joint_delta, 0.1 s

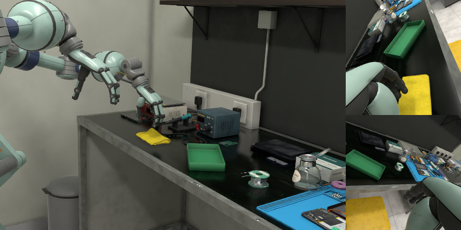R joints 105 20 -88 115 -112 94 -86, 482 15 227, 0 0 -100, 100 0 0, 96, tips 15 -12 123, 21 106 124, 4 106 125, -13 107 122. L joints 36 69 -32 103 71 -66 3, 535 405 66, -6 5 -100, -93 35 7, 55, tips 15 -8 124, 24 -78 125, 6 -78 125, -10 -40 66. Torso joints 319. Camera 911 -1066 460, -18 95 -23, 98 20 4

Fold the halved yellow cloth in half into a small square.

L484506500539425499640481t500489500i500511500m500511500r500500500
